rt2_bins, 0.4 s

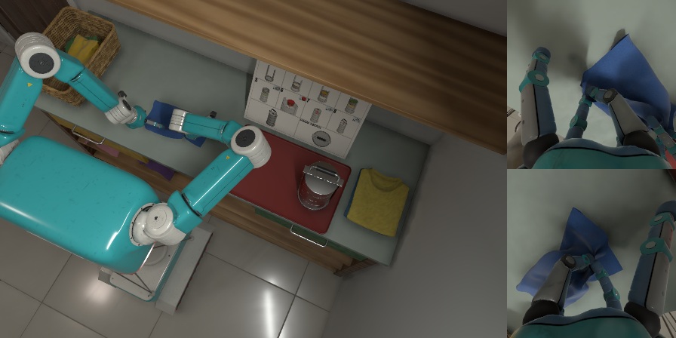R 447 -137 41, 34 2 -94, -94 -6 -34, 0, tips 0 -5 122, 95 0 109, 0 7 122, -95 0 109. L 397 73 40, 34 3 -94, 94 6 34, 0, tips 0 1 123, 75 0 122, 0 -5 127, -75 0 122. Base. Camera -44 -583 1330, 31 14 -94, 40 -92 0

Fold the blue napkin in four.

0 125 124 121 129 127 129 255 128 128 128 128 128 128 128 128 128 128 128 128 126 124 121 128 128 128 255 128 128 128 128 128 128 128 128 128 128 128 128 128 128 128
